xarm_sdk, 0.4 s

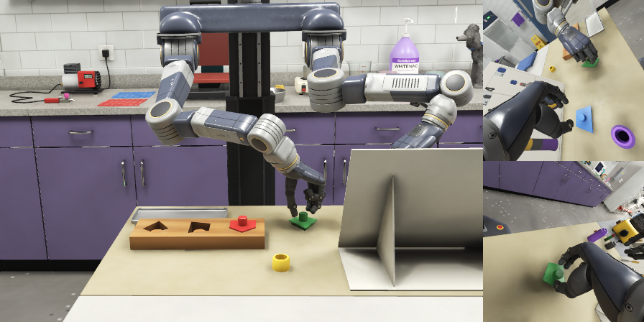R 467 99 842, 0 0 -100, -49 87 0, 33, tips 15 23 125, 24 71 126, 6 71 125, -10 40 66, -21 39 59. L 535 325 927, 0 0 -100, -35 94 0, 33, tips 15 -23 124, 24 -71 125, 6 -71 125, -10 -40 66, -21 -39 60. Base. Camera 1757 -86 1324, -96 3 -27, 3 100 -2
right.set_servo_cartesian([467.1, 98.8, 842.2, 179.9, -0.2, -150.8])
right.set_gripper_position(293)
right.move_thumb(14.8, 22.9, 124.9)
right.move_index(24.1, 71.3, 125.6)
right.move_middle(5.9, 70.7, 125.3)
right.move_ring(-9.5, 40.1, 66.1)
right.move_little(-21.4, 39.2, 59.5)
left.set_servo_cartesian([534.8, 324.9, 926.9, -179.8, 0.0, -159.7])
left.set_gripper_position(296)
left.move_thumb(15.2, -22.6, 124.2)
left.move_index(23.8, -71.3, 125.1)
left.move_middle(6.1, -70.7, 124.8)
left.move_ring(-9.6, -40.3, 66.4)
left.move_little(-21.3, -38.7, 60.1)
base.move(0.0, 0.0, 0.0)

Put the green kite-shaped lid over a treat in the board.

right.set_servo_cartesian([467.0, 98.7, 826.3, 179.9, -0.1, -150.8])
right.set_gripper_position(298)
right.move_thumb(15.0, 23.0, 124.9)
right.move_index(24.1, 71.4, 125.5)
right.move_middle(5.9, 70.6, 124.9)
right.move_ring(-9.5, 40.0, 66.1)
right.move_little(-21.4, 39.3, 59.3)
left.set_servo_cartesian([534.8, 325.1, 926.8, -179.9, 0.0, -159.7])
left.set_gripper_position(299)
left.move_thumb(15.3, -22.4, 124.2)
left.move_index(23.8, -71.5, 125.2)
left.move_middle(6.1, -70.9, 124.9)
left.move_ring(-9.7, -40.5, 66.2)
left.move_little(-20.8, -38.7, 59.5)
base.move(0.0, 0.1, 0.0)
